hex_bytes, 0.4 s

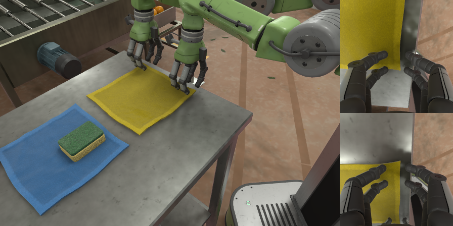R -92 483 756, -4 100 -5, 68 7 73, 36, tips 18 -27 146, 18 26 146, -18 25 146, -18 -26 145. L 44 483 627, -5 100 -5, 68 7 73, 34, tips 18 25 147, 18 -25 147, -18 -25 147, -18 25 147. Camera 1358, -2 69 72, 100 2 0

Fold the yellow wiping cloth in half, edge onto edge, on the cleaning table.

80580E879800800800DA18008337F88007C17F68007C77F68008437F680480D87A800800800BB3800800800800800800800800800800800800
